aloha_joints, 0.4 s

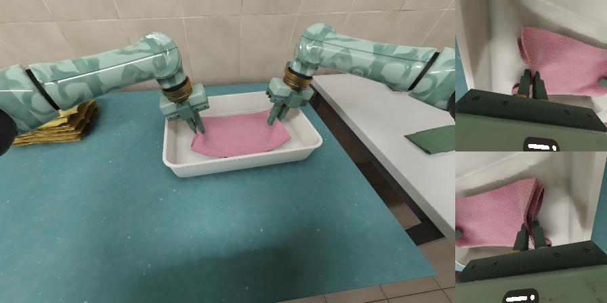R joints 112 40 -96 77 134 -95 62, 640 -217 50, 0 25 -97, 3 -97 -25, 11. L joints 111 13 -93 69 128 -91 84, 633 12 51, 1 -25 -97, 3 -97 25, 7. Torso joints 152. Base. Head -9 49. Camera 235 -12 399, 65 -10 -75, -15 -99 0
[1.932, 0.233, -1.618, 1.204, 2.228, -1.591, 1.458, 0.07, 1.961, 0.691, -1.670, 1.340, 2.332, -1.650, 1.087, 0.10, 0.152, 0.000, 0.000, 0.000, -0.150, 0.851]

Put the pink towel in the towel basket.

[1.924, 0.219, -1.637, 1.191, 2.215, -1.600, 1.469, 0.04, 1.951, 0.680, -1.685, 1.338, 2.302, -1.648, 1.096, 0.05, 0.152, 0.000, 0.000, 0.000, -0.150, 0.851]
